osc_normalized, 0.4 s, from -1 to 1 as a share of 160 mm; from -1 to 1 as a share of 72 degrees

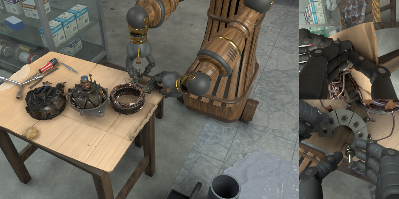R 492 -196 543, 0 0 -100, 55 -83 0, 22, tips 0 -21 145, 23 19 146, 0 20 147, -23 19 146. L 513 -112 525, -30 -79 -54, 20 50 -84, 0, tips 0 7 144, 23 -4 146, 0 -7 147, -23 -9 148. Camera 1271 288 1242, -64 -37 -68, -48 88 -2

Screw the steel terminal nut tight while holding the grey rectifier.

[-0.005, -0.006, 0.003, 0.000, -0.001, 0.607, 0.64, 0.000, 0.000, 0.000, 0.000, 0.000, 0.000, 0.000, 0.000, 0.000, 0.000, 0.000, 0.000, 0.000, 0.000, 0.000, 0.000, 0.000, 0.000, 1.00, 0.000, 0.000, 0.000, 0.000, 0.000, 0.000, 0.000, 0.000, 0.000, 0.000, 0.000, 0.000]
